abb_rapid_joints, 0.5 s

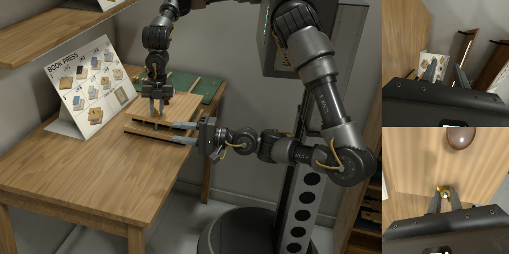R joints 83 -6 -109 78 -71 -4 -105, 478 26 108, 0 -1 -100, -98 -18 0, 21. L joints -35 38 -24 131 32 -4 106, 379 295 198, 99 -16 -5, 5 1 100, 40. Torso joints 826. Base. Camera 294 1355 854, 3 -86 -51, -100 -7 6
T_ROB_R: MoveAbsJ [82.6,-6.5,-109.1,78.3,-71.1,-3.8,-105.2], vmax, fine, tool0;
T_ROB_R: g_MoveTo 20.8;
T_ROB_L: MoveAbsJ [-34.5,38.1,-24.0,131.3,31.5,-4.2,106.3], vmax, fine, tool0;
T_ROB_L: g_MoveTo 39.7;
Set_torso [825.6];
Set_base [0.0,0.0,0.0];

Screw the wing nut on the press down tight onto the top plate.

T_ROB_R: MoveAbsJ [82.0,-6.2,-107.8,78.0,-72.0,-4.4,-64.9], vmax, fine, tool0;
T_ROB_R: g_MoveTo 0.0;
T_ROB_L: MoveAbsJ [-34.5,38.1,-24.0,131.4,31.5,-4.3,106.3], vmax, fine, tool0;
Set_base [0.1,0.0,0.0];
